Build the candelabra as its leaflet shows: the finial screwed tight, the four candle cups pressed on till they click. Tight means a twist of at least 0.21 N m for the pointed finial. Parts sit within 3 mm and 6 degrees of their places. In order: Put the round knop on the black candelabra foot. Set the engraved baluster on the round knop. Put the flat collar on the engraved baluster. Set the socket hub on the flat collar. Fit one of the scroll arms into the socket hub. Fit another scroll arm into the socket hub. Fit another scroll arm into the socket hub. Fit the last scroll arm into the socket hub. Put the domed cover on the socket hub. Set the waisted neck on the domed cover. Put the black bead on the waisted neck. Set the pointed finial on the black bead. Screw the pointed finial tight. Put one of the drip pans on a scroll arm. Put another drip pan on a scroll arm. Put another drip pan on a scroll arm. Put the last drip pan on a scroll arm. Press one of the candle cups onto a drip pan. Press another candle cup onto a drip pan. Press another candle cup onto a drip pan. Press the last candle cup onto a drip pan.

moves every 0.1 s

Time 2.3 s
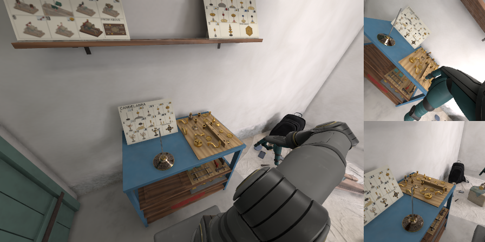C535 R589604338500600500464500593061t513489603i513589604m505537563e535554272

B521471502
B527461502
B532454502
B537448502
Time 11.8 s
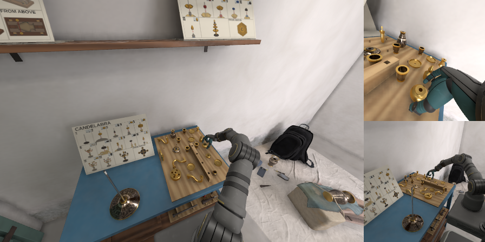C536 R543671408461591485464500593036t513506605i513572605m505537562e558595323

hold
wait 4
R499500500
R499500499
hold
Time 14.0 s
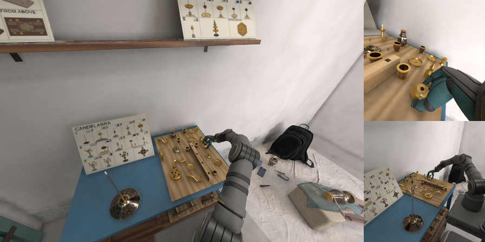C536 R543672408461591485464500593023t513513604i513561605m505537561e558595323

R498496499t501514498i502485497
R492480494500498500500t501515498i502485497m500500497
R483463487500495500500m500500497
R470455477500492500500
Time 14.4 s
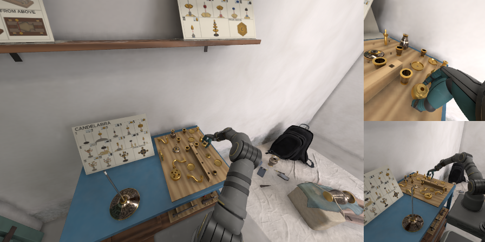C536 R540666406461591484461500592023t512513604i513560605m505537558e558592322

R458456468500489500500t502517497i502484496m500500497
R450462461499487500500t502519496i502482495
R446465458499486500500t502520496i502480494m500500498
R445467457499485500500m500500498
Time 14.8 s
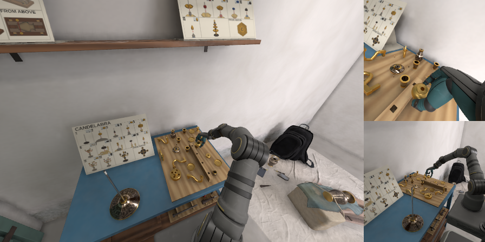C536 R526654394464591479450500587022t513514604i512560605m505537555e554578315

R445467456499485500500t502519496m500500498
R444467456499485501500
R445468456499485501500
R445468457500485501500m500501499
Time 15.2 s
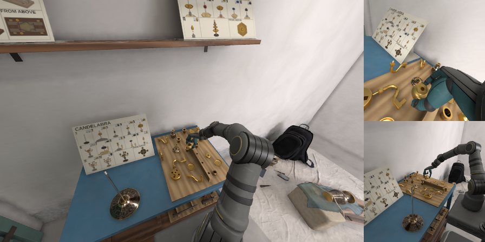C536 R510645381467591474437500578022t513514604i512560605m505537554e548567307

R445468457500485500500
R444467457500485500500
R444467457499485500500
R445468457499485500500
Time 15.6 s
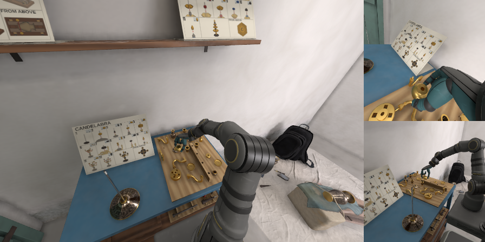C536 R493635367472591469426500567023t513514604i512560605m505538553e540560298

R445468457499486500500
R446468457499486500500
R445468457499486501500
R445468457499485501500
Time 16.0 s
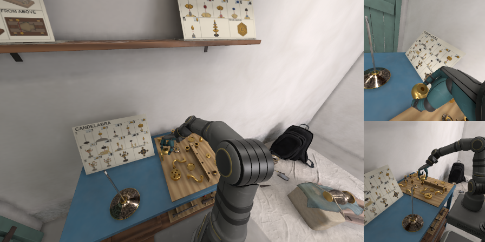C536 R476625354477591465417500556023t513514604i512560605m505538553e532555289

R445468457500485501500
R445467457500486500500
R445467457500486500500t500519496
R446467457500486500500
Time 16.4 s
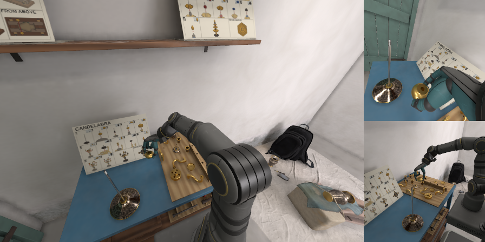C536 R460615340483591462409501542023t513514604i512560605m505538553e526553282

R446468457499485501500
R446468458499485501500
R446468457499486501500
R447468458500486500500
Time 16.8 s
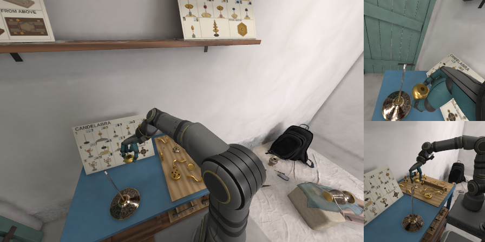C536 R443606327489591459404501528022t512514604i512560605m505538553e524553281

R449470460500487500500
R455478465500489501500
R463488471499492501500
R475495481500495501500
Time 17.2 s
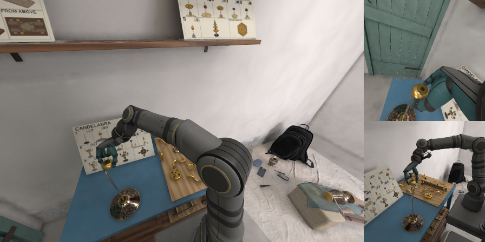C536 R430600316494591458401501516022t512514604i512560605m505538553e522554286

hold
hold
hold
hold
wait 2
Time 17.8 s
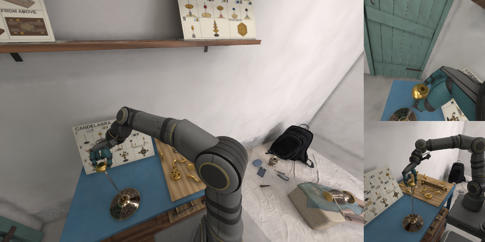C536 R428600314494591458401500515022t512514604i512560605m505538553e521555288

hold
R502499502
Re503501503
hold
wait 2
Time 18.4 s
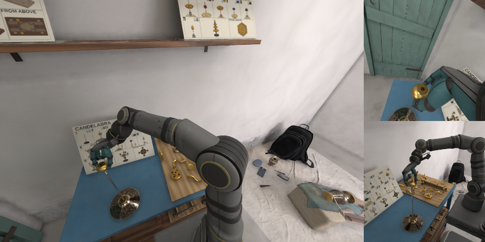C536 R428600314494591458401500515022t512514604i512560605m505538553e522555289

hold
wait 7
R501500500
R501502498
R502504497
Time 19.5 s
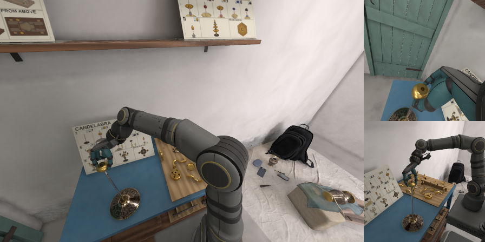C536 R428600314494591458401500515022t512514604i512560605m505538553e522555289

R502505497
R502506498
R501507499
R500507500
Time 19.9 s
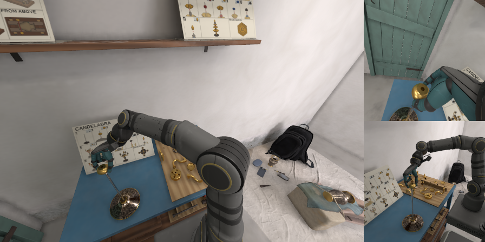C536 R428602313494591458401500515022t512514604i512560605m505538553e522555288

R500507500
R501507500
R501506500
R501504501
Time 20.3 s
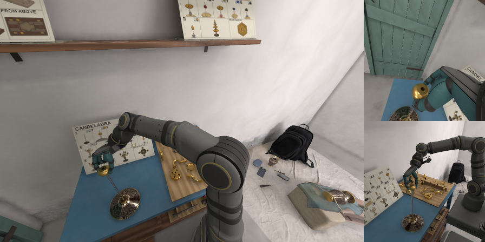C536 R428604313494591458401500515022t511514604i512560605m505538553e522555288

hold
hold
Rt503519496
hold
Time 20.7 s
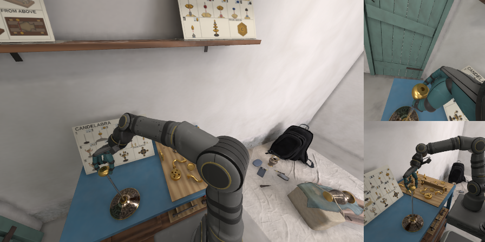C536 R428605313494591458401500515022t512514604i512560605m505538553e522555288

hold
R501512500
R501527500
R501544500
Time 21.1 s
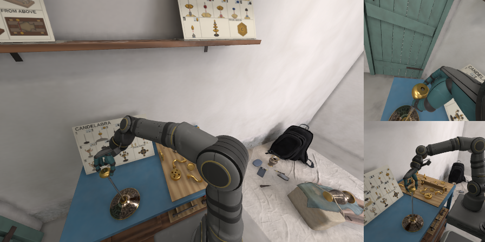C536 R428609313494591458401500515022t512514604i512560605m505538553e522555289

R501556500
R501563500
R501568500
R501570499
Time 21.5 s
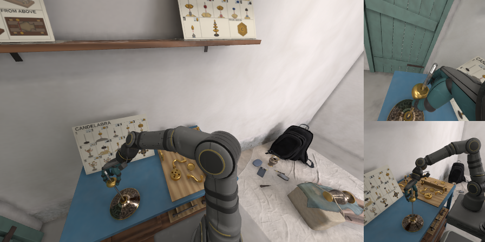C536 R428628313494590458401500515022t512514604i512560605m505538553e522558296

R501570499
R501569499
R501567499
R501562499
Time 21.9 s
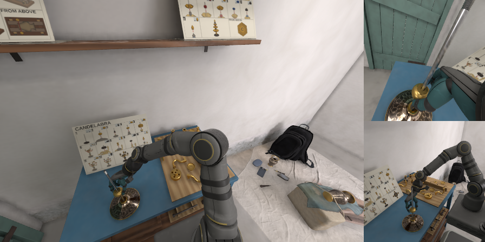C536 R428649313494591458401500515022t512514604i512560605m505538553e520565308

R501554499
R501542499
R501532499
R501519499
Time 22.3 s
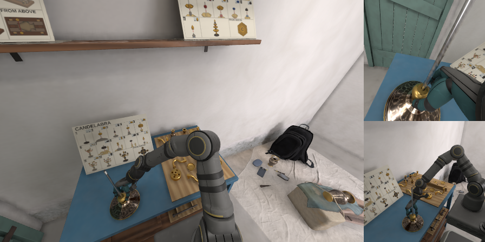C536 R428663313494591458401500515022t512514604i512560605m505538553e518573317

hold
hold
hold
hold
R500499500
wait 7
Rt502513498i503486497
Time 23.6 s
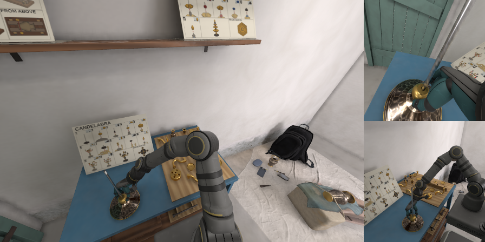C536 R428664313494591458401500515022t512514604i512560605m505538553e517574318

Rt501504500i501496500
Rt500499500i500501500
Rt500499500i499501500
Rt500498500i499502500
Rt500498500i500502500
Rt500494500i500508500m500499502
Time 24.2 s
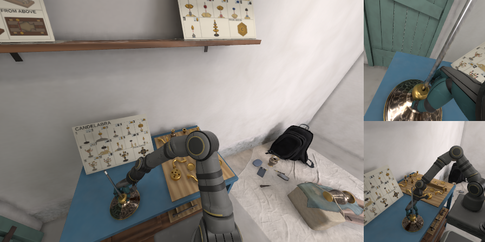C536 R428664313494591458401500515027t511511604i512563606m505538553e517574318

Rt501492500i501510500m500499505
Rt501495500
Rt501499500m500500505
R502497505m500500505
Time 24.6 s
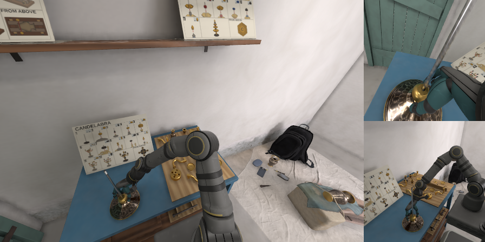C536 R428664313494591458401500515037t512505604i512572606m505537558e517574318

R505488521
R509479539500502500500m500500503
R516475553499509500500
R523477558498516500500
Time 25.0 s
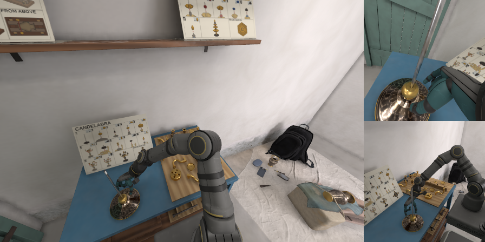C536 R430659322493591458401500517036t512506604i512573606m505537562e519573317

R529482560498521501500
R533486560498524501500
R535488560498525501500
R536489559498526501500
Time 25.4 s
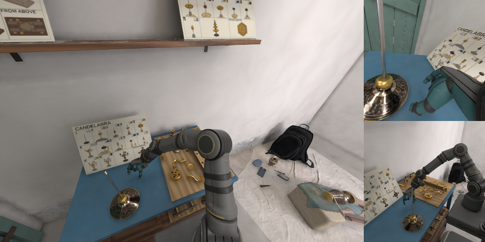C536 R438654340483590459408500539036t512506604i512573606m505537562e526570315

R536490559498526501500
R536490559498525501500
R535490559498525501500
R535490559498525502500
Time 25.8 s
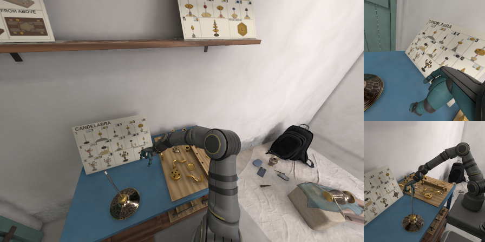C536 R449651358471588463422500562036t512506604i512573606m505537562e531569314

R535490559499526502500
R535490559499526502500
R536491559499526501500
R536491559499525501500
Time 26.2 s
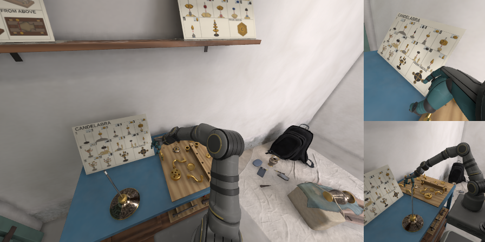C536 R459648377460587471442500581036t512506604i512573606m505537562e533570314

R535492559499525502500
R535493558500525502500
R534495558500526502500
R535496558500526502500
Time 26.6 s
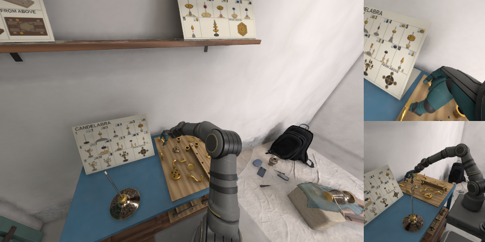C536 R469646395453586482465501594036t512506604i512573606m505537562e532572316

R535498559500526502500
R535498559500526502500
R534500558500525502500
R532501556500524502500
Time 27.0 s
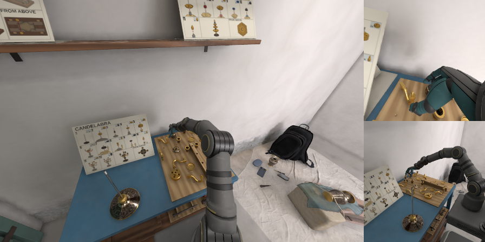C536 R479646413447585495491501600036t512506604i512573606m505537562e529576321

R529502550501522501500
R524502542501519501500
R516501528
R508501515501507500500
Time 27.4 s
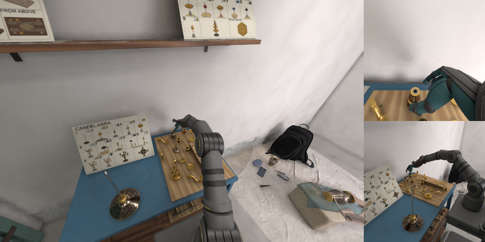C536 R487646428446584506512501599036t512506604i512573606m505537562e524583325

hold
hold
hold
hold
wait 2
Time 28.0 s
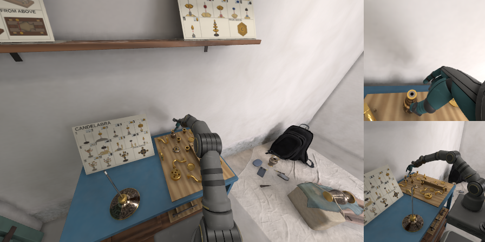C536 R488646429446584508515500599036t512506604i512573606m505537562e523584326

hold
R500500499
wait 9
R493508504t500503500i500498500
R486517507t500505500i500497500
R484524508500500501500i500497500
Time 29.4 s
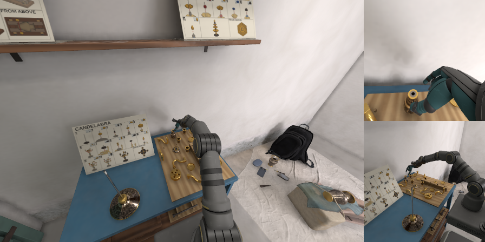C536 R486648430446584508515500599033t513508604i513571606m505537562e523585327

R487525507t500504500i500496500
R492522504t500503500i500496500
R496518502t500504500
R498512501t500501500
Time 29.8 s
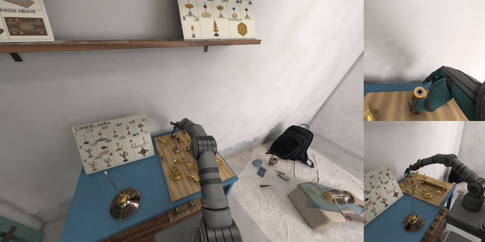C536 R483656431446584508515500599027t513512604i513567606m505537562e521590329

Rt500505499i500494499
Rt500499500i500499500
Rt500499500
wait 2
Rt500503500i500496500
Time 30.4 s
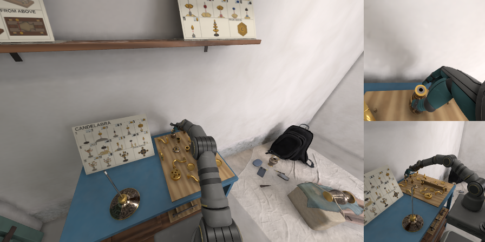C536 R483657432446584508515500599025t513513604i513565606m505537562e521591330

Rt500505500i500494500
hold
Rt500504500i500494500
Rt500504500i500494500
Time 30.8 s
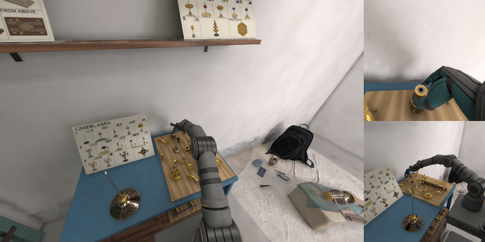C536 R483657432446584508515500599017t513518604i513559606m505537562e521591330

Rt500504500i500494500
Rt500504500i500493500
Rt500504500i501493500
Rt500501500i500497499
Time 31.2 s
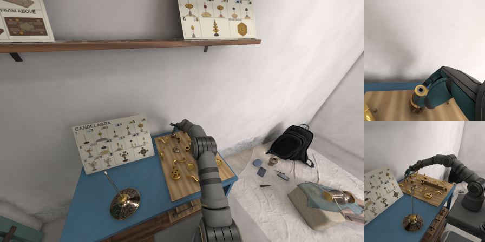C536 R483657432446584508515500599012t513521605i513553606m505537562e521591330

Rt501509498i502490496m500500499
Rt501518494i503482492m500500497
Rt502525491i504477489
R500496500i504478490m500500497
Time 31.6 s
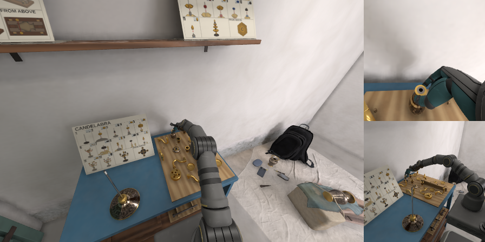C536 R483657432446584508515500599009t513523604i514552605m505537560e521591330

R500477500500498500500i504477490m500500497
R500455500500495500500
R500434500501490500500t504523492m500500497
R500426496500486500500
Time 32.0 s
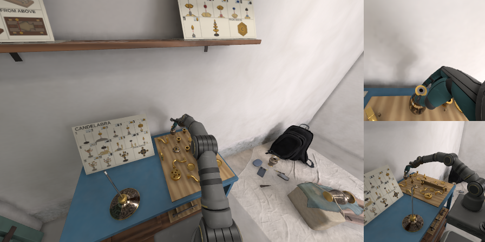C536 R482645431445584505509500600009t512523604i513551605m506537557e521588328

R495429485500484500500
R489435472500483500500m500500498
R481444458500482500500
R476452449500482500500
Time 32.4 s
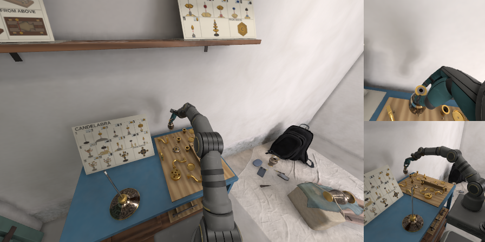C536 R479626423446584495491500600009t512523604i513551605m506537554e523581324

R473460443500481500500m500501498
R472465440500482500500
R471469437500481500500
R470472437499482500500
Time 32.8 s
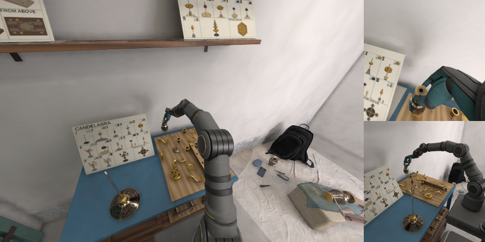C536 R470615405448584486473499596009t512523604i513551605m506538553e525569313

R470473436499482500500
R470474436499482500500
R470474436499482500500
R470475436499481500500
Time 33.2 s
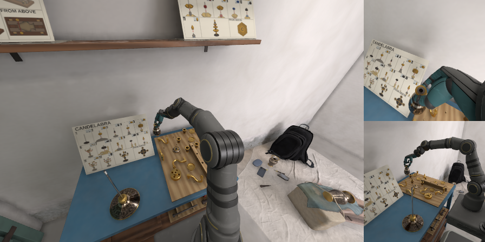C536 R461607385451584476455500589009t512523604i513551605m506538553e525561302

R469475436499481500500
R469475436499481500500
R469474436500482501500
R469474436500482501500
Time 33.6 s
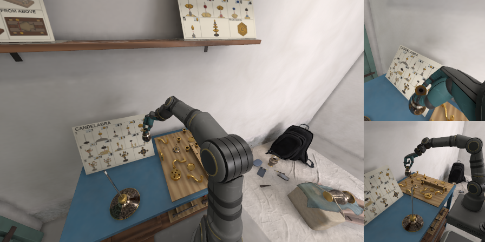C536 R452600365457584467439500579009t512523604i513551605m506538553e524556292

R469474436500482500500
R469474436499482500500
R470474437499482500500t505523491i504478490
R470474437499482500500
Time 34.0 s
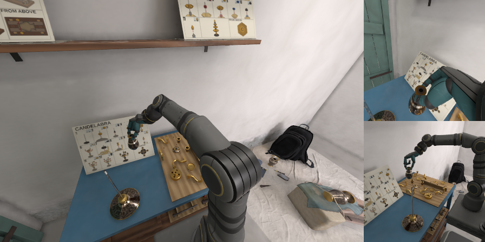C536 R443592345464584460425500566009t513523604i514551605m506538553e523554283

R470474437500482500500
R470474437500482500500
R470475438500482500500
R472477441499483500500
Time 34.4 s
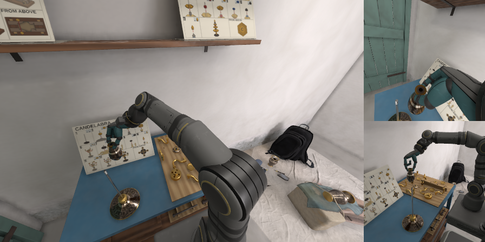C536 R434585326472584454414500551009t514523604i514552605m506538553e522553277

R477488453499485500500
R484499466499489500500
R491505481
hold
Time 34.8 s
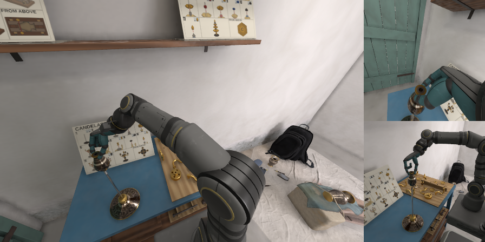C536 R429584315478584450409500541009t514523604i514552605m506538553e521553276

R499501497
hold
R501499500
hold
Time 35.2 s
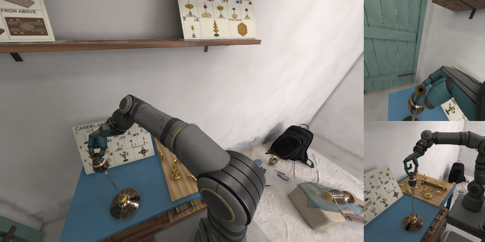C536 R429585314478584450409500540009t514523604i514552605m506538553e521553276

hold
hold
hold
hold
hold
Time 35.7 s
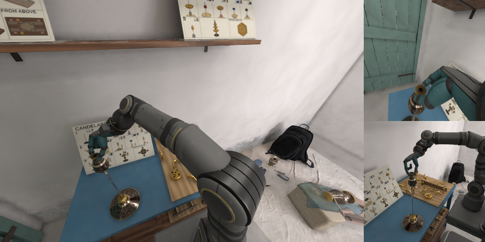C536 R429585314478584450409500540009t514523604i514552605m506538553e521553276

hold
R501499501
R501501501502500501500
R500503502503500501500
R500505502504500501500
R501506501
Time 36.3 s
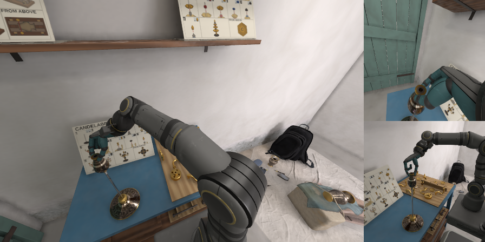C536 R429586314477585452409499540009t514523604i514552605m506538553e521553275

R501506501
R501507501
R501506501
R501507501t505523492
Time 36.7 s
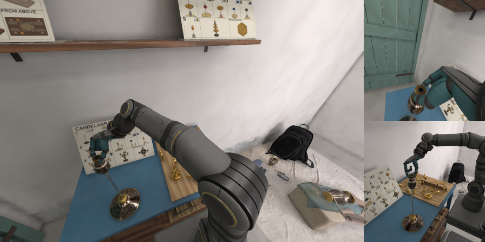C536 R429588314477585453409498540009t514523604i514552605m506538553e522553275

R501506501
hold
hold
hold
